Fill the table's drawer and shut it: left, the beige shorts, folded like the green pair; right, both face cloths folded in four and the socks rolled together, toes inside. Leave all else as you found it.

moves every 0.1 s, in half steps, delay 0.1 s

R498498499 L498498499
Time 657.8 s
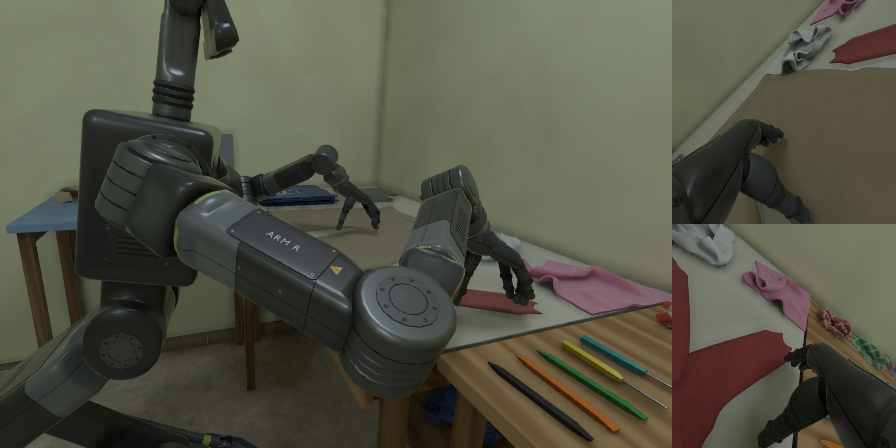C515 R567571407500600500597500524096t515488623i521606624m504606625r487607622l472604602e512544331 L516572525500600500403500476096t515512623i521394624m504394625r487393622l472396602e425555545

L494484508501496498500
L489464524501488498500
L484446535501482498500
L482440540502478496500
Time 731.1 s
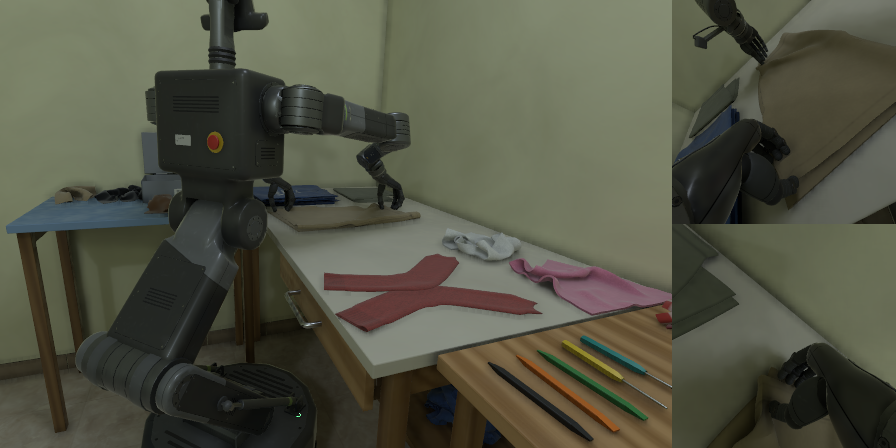C515 R552576617500600500594500535032t515523625i521570626m504570626r488571622l472572609e539503533 L449576591500600500406500466031t515476624i521430625m504430625r487429622l473428609e359495608

R509498500500502500500t500502500 L491498496
Rt500502499
Li500501500r500501499
hold
R499496497t500499500i500503500m500502500r500502500l500503500 L499496497t500503500i500498500m500497500r500497500l500497500
R499486497t499492500i500508500m500508500r500508500l500508500 L499486497t500509500i500491500m500490500r500491500l500492500
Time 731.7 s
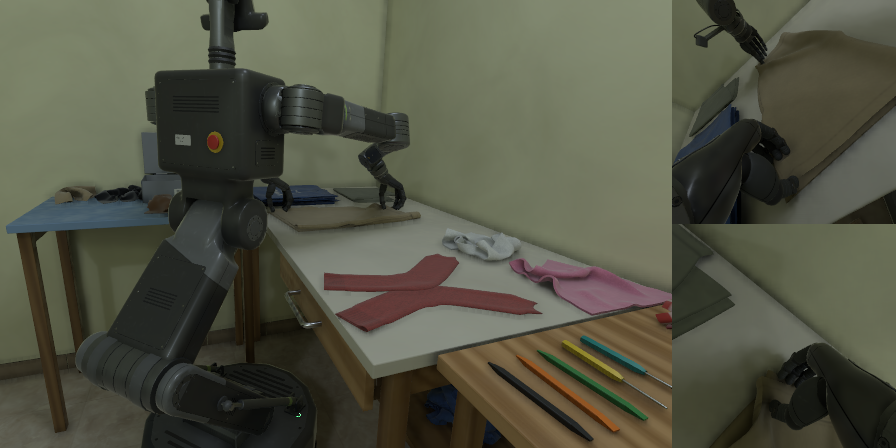C515 R553576617499600500594501534031t515524624i521570626m504570626r488571622l472572609e539503533 L448576590500600500406500466031t515476624i521430625m504430625r487430621l473428609e358494608

R499472497t499485500i500512500m500512500r500512500l500513500 L498474499t500513500i500486500m500487500r500487500l501490500
R499464497t500487500 L500466500i500490500m500491500
R499462497t500494500 L501464498i500496500r500495500l500495500
R503464493502496501500 L507460499l499497500
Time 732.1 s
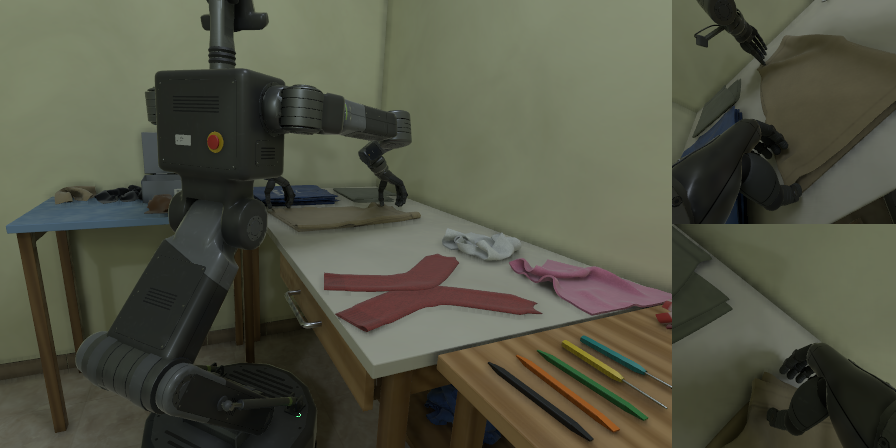C515 R553572617500600500594500534055t515512624i521581626m504581626r488582622l472585609e540501533 L448572590500600500406500466055t515488624i521417625m504418625r487418621l473418609e357491608

R506462487502490501500 L514458502
R511460481504488502500 L528454506502502501500e523460504
R513458475504488502500 L540452509e538456504
R517460468504488502500 L550452510e544456505
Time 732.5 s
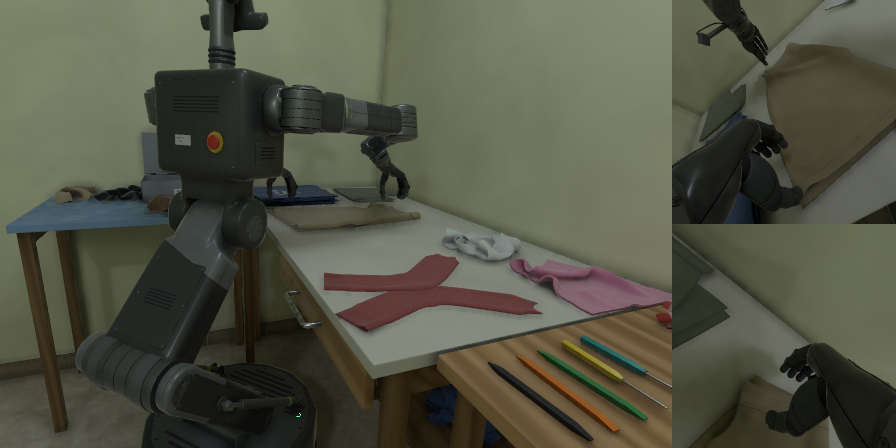C515 R555565615499600501592500539057t515510624i521582626m504583626r488583622l472586609e544497528 L451564591500600500406500467058t515490624i521417625m504417625r487417621l472415609e359485608

R518466466504488502500 L554458511e549464503
R518468466504488502500 L554462511501502498500
R516472465504488502500 L553468513
R516480465504490502500 L551476514496500498500
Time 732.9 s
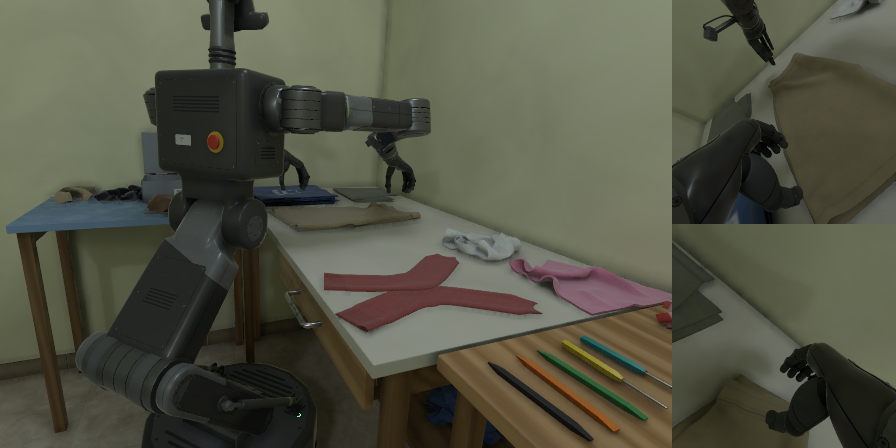C515 R559557609498600504588500547057t515511624i521582626m504583626r488583622l472586609e550493518 L462555594500600501405500467058t515490624i521417625m504417625r487417621l472415609e369477609

R515484467505490502500 L548480515493500497500
R515486467505490504500 L547482517491500496500
R513488466505492504500 L549484518491500496500
R514488465505492504500e511500476 L550486521491500496500e538494498
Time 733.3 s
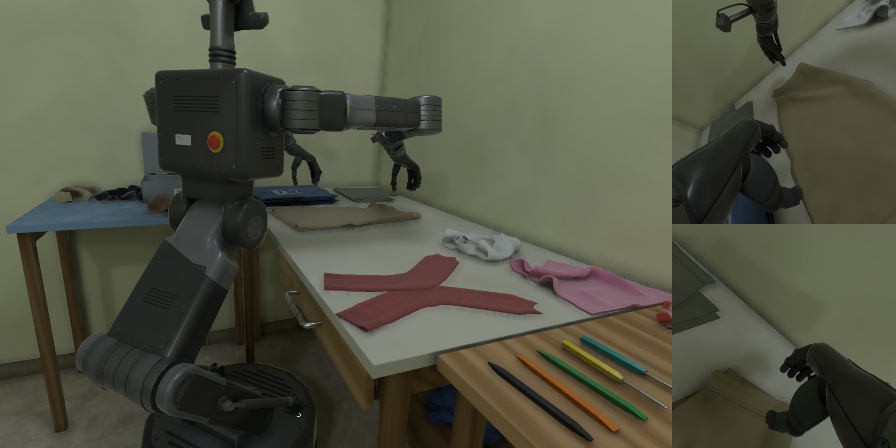C515 R562554602496600507585500553057t515511624i521582626m504583626r488583622l472586609e555491508 L473551597501600496405500468058t515490624i521417625m504417625r487417621l472415609e377475609

R515490463505492502500e514498449 L549488522491500496500
R516490461507490503500e513498447 L551488523491500496500
R516494459506490505500 L551492523491500496500
R516490461506492505500 L554492527493500497500
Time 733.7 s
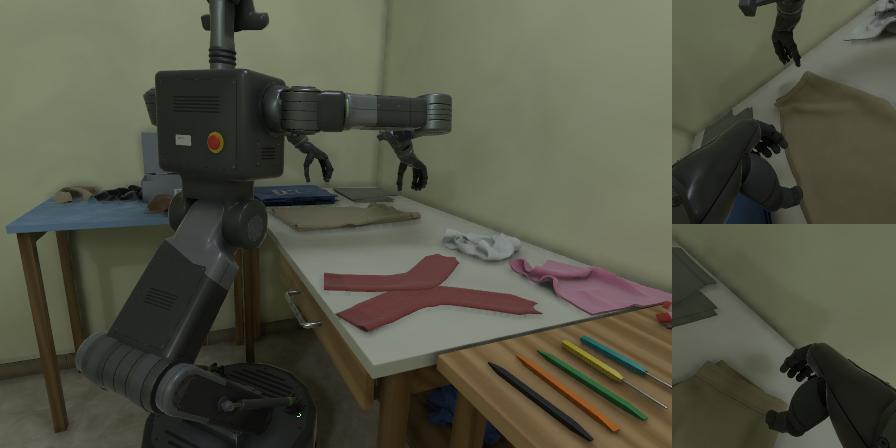C515 R565553595493599510581500558057t515511624i521582626m504583626r488583622l472586609e558491497 L484549601503599489405500468058t515490624i521417625m504417625r487417621l472415609e385475608

R514496460505492504500 L550498525493500497500
R507496475 L533496515
hold
L497496501
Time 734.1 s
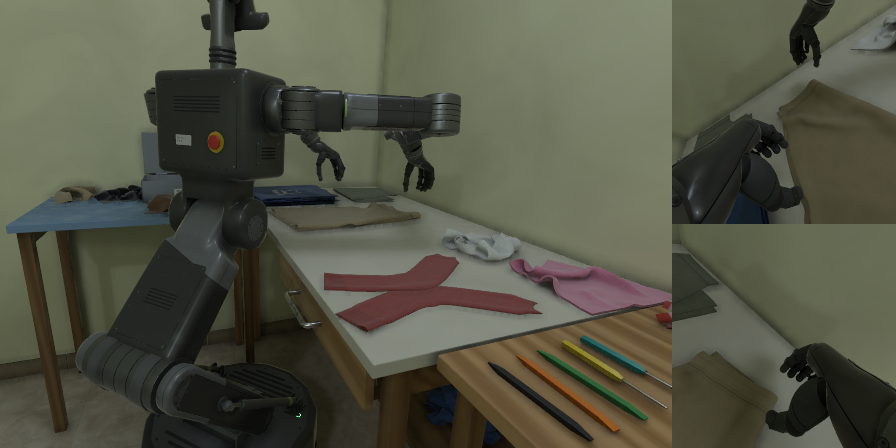C515 R569552588489598514578500562057t515511624i521583626m504583626r488583622l472586609e559491487 L494548606505599484405500468058t515490624i521417625m504417625r487417621l472415609e392479608

L496498500
hold
hold
R498498499 L498498499
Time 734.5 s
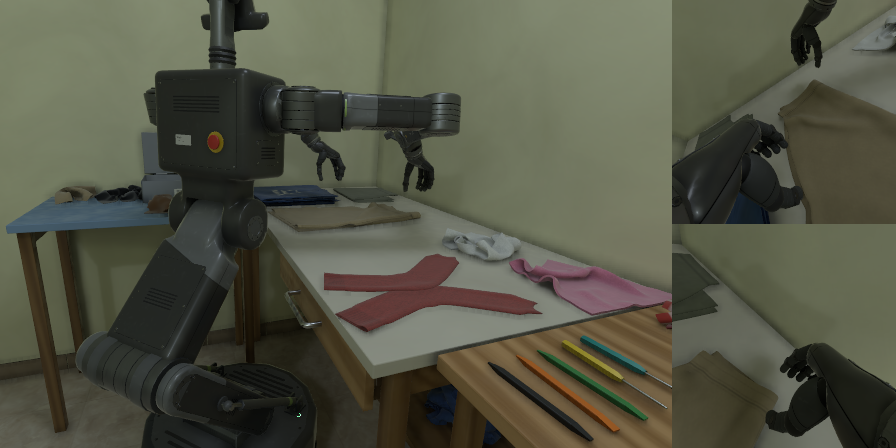C515 R568552588489598513578500563057t515511624i521583626m504583626r488583622l472586609e559491488 L494548606506599484405500468058t515490624i521417625m504417625r487417621l472415609e392479608

R497498503 L495498502500498500500 B500500498
R492498507500498500500 L490498502 B500500496
R491496511 L487498505500498500500 B500500494
R489496515501496498500 L486498507500496500500 B500500493
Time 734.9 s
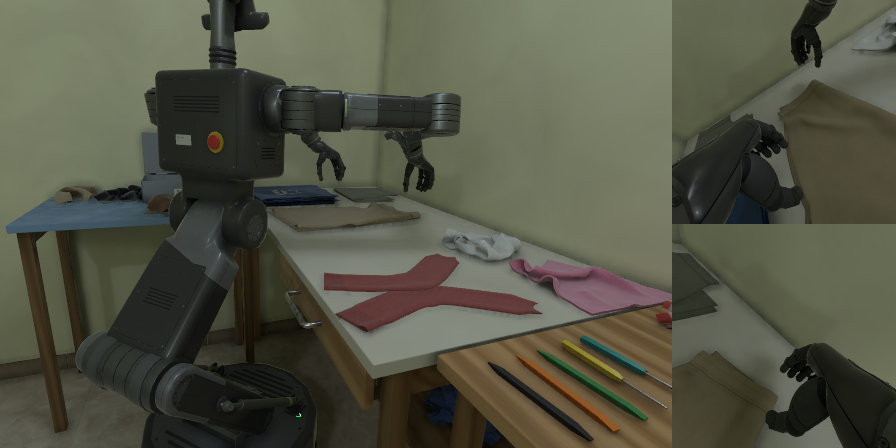C515 R569552588489598513578500563057t515511624i521582626m504583626r488583622l472586609e559491488 L494548606505599484405500468058t515490624i521417625m504417625r487417621l472415609e392479608

R485498518501496498500 L483498508 B501500491
R482498520500496500500 L481498509500496500500 B501501489
R483498523500496500500 L478498510500494500500e484492501 B500501487
R479496528500494500500 L475498513500494500500e479490502 B500501485
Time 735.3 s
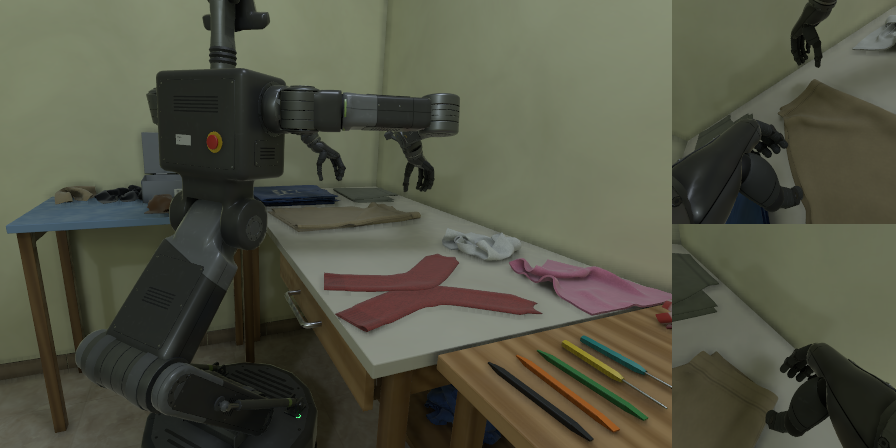C515 R569552588489598514578500562057t515511624i521583626m504583626r488583622l472586609e559491488 L494548606505599484405500468058t515490624i521417625m504417625r487417621l472415609e392479610

R476496529500492500500 L472496514500494500500e479490502 B501500484
R476496533500492500500 L472496514500494500500 B501500483
R476498538500492500500 L470498517500492500500 B501500481
R474498539500492500500 L468500516500492500500 B500501480
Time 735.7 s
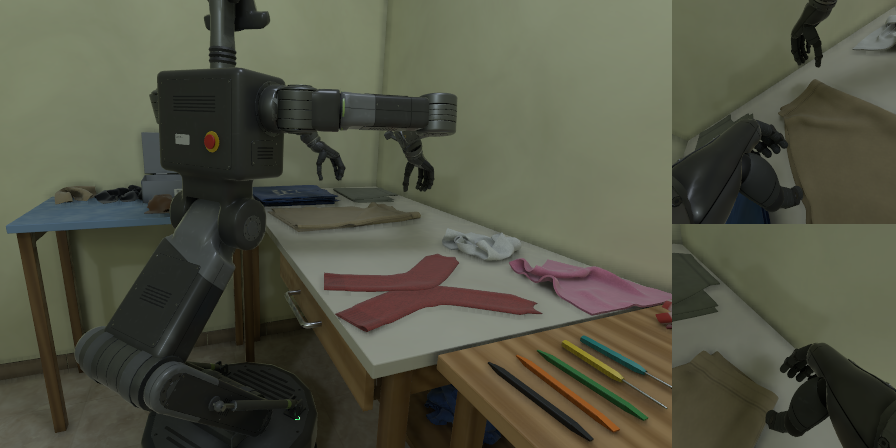C515 R569552588489599513578500563057t515511624i521583626m504583626r488583622l472586609e557491488 L494548606505599484405500468058t515490624i521417625m504417625r487417621l472415609e393477612

R469496539501492498500 L466498517500492500500 B500501479
R468496542501492498500 L461496518500490500500 B501501478
R467496544502490501500 L460496519501490498500 B501500476
R468498547502490501500 L462498520500490500500 B501500476
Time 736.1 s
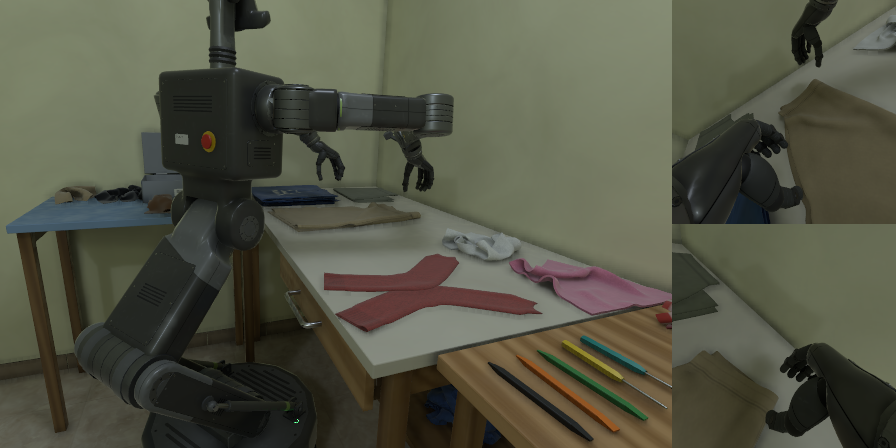C515 R568552588490599513578500563057t515511624i521583626m504583626r488583622l472586609e555492488 L493548606506599484405500467058t515490624i521417625m504417625r487417621l472415609e393476615

R469498545500490500500 L462500520500490500500e466494502 B501501475
R469496545500490500500 L460498519500490500500 B501501475
R465496548500490500500 L460498521500490500500 B501501475
R465496548501490498500 L460498519500490500500 B501500475
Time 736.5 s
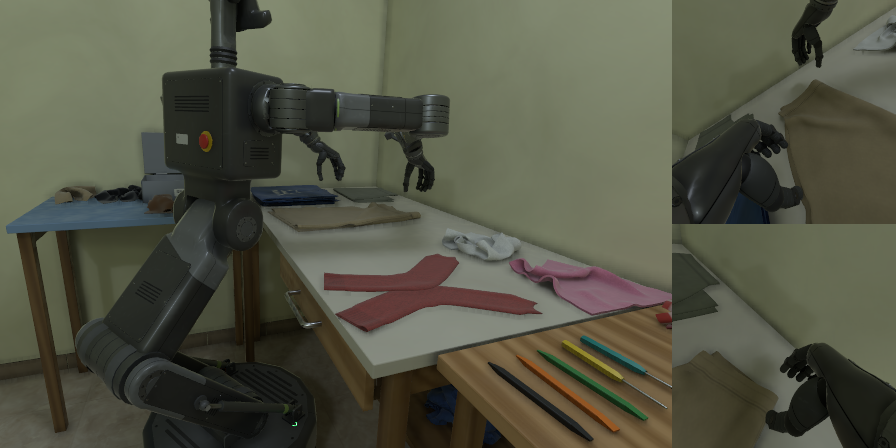C515 R569552588489598513578500563057t515511624i521583626m504583626r488583622l472586609e553492487 L494548606506599484405501467058t515490624i521417625m504417625r487417621l472415609e394475619

R465498548501490498500 L460498519500490500500 B501501474
R468498547500490500500 L460500521499490502500 B501501475
R468498547500490500500 L460498521500490500500 B501501475
R468496547500490500500 L460498519500490500500e464494501 B501500476
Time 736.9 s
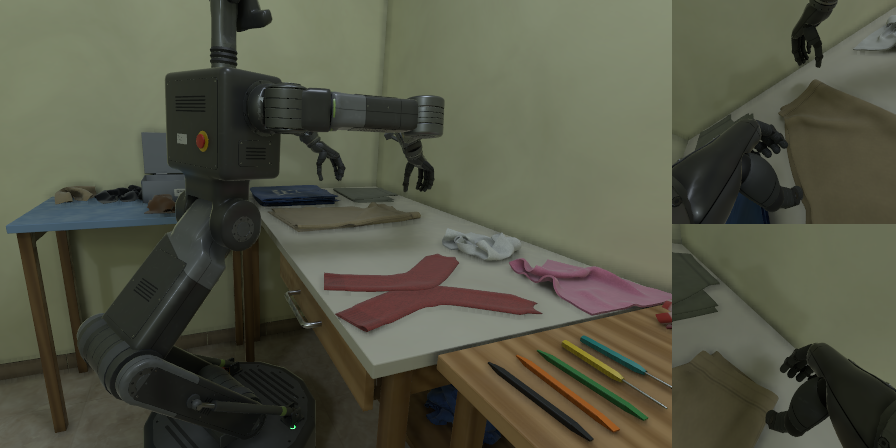C515 R568552589489599513578500563057t515511624i521583626m504583626r488583622l472586609e550493488 L494548607506599484405500467058t515490624i521417625m504417625r487417621l472415609e395476623

R469498543500492500500 L463498518500492500500 B500500476
R470496541503492499500 L466496517500492500500 B500500477
R471498540501492498500 L466498517500492500500 B501501478
R472496538500490500500 L467498516500492500500 B501501479
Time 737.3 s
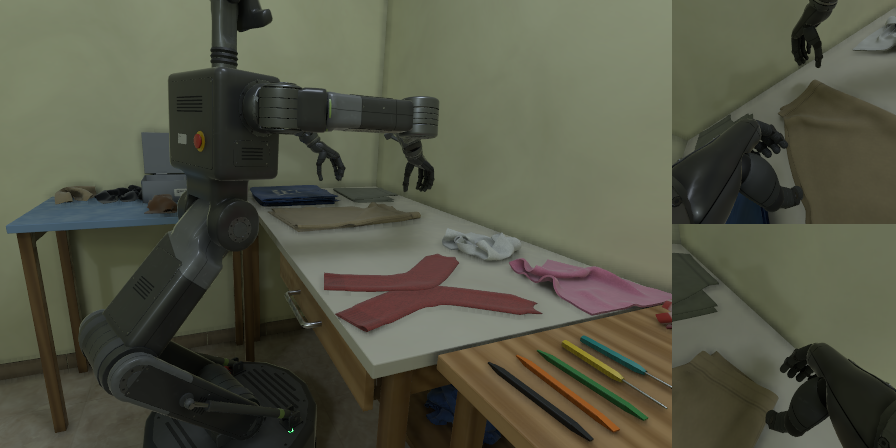C515 R568552588489598514578500562057t515511624i521582626m504583626r488583622l472586609e547493488 L494548606506599484405501468058t515490624i521417625m504417625r487417621l472415609e395475625

R474498539500492500500 L468500516500492500500 B501501480
R476498533500492500500 L471498515500492500500 B501500482
R478498529500494500500 L475496513500492500500 B501500483
R481498527500494500500 L478498510500494500500 B500500484
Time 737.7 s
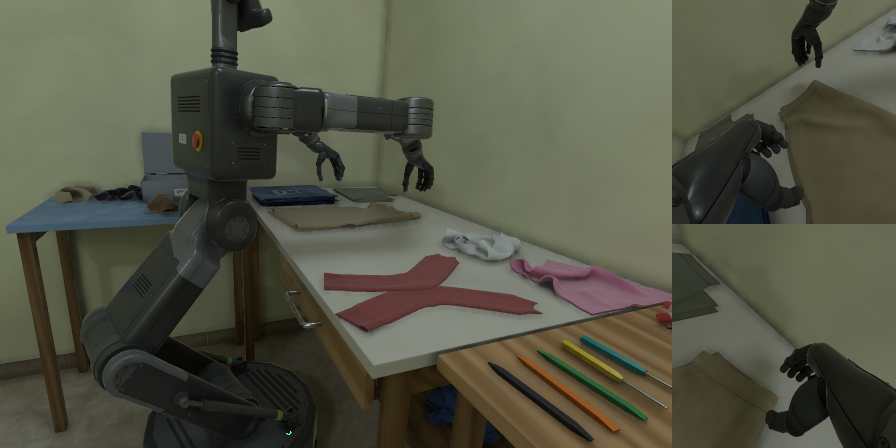C515 R568552589489599513578500563057t515511624i521583626m504583626r488583622l472586609e544494488 L494548607506599484405501467058t515490624i521417625m504417625r487417621l472415609e395476628

R482498525503494499500 L479498508502496501500 B500501485
R484496521 L481498509502496501500 B500501488
R485496519500496500500 L481498507500496500500 B500500489
R488498517500496500500 L486498507500496500500 B500500491
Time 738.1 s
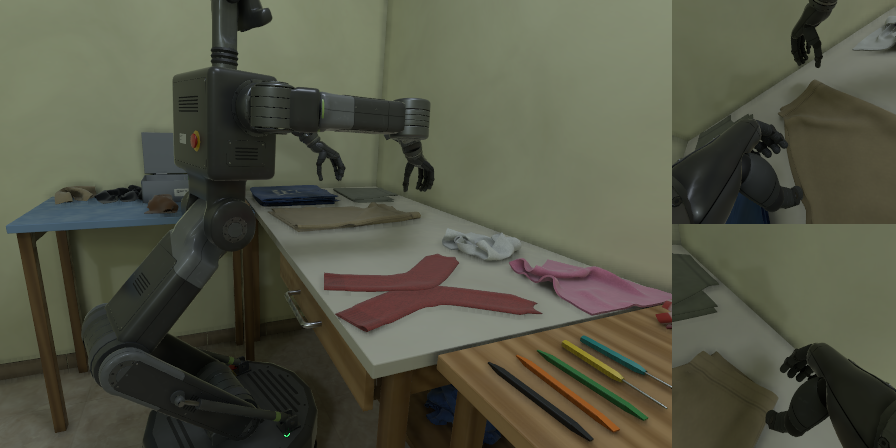C515 R568552588489598514578500562057t515511624i521583626m504583626r488583622l472586609e542494488 L494548606506599485405501468058t515490624i521417625m504417625r487417621l472415609e396477630

R491498509 L489496504500496500500 B501500493
R492498507500498500500 L493496501 B501500495
B500500497
L498498499
